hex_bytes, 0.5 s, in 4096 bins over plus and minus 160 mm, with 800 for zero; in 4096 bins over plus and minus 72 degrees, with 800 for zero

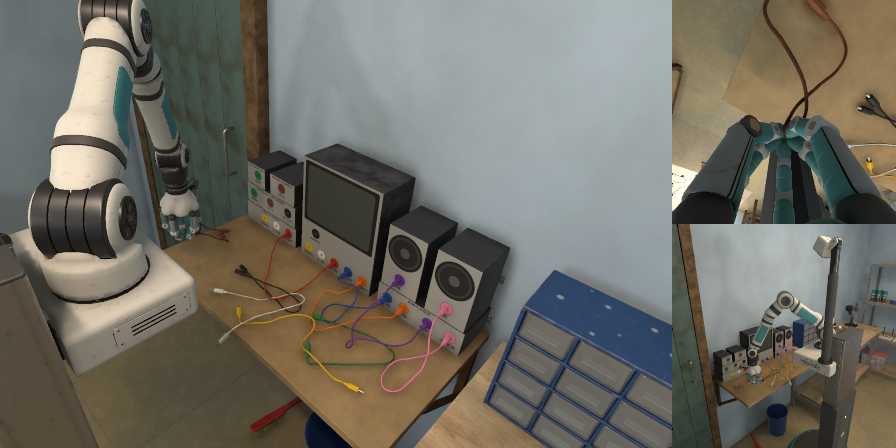R -390 750 1035, 0 100 0, 43 0 -90, 3, tips 0 -10 144, 10 -4 143, 6 8 144, -5 6 143, -9 -4 143. Base. Camera 853, 4 55 83, 100 -7 0

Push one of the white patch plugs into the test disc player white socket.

663930B377F8803833FFF800800800800800800800800800800800800800800800800800800
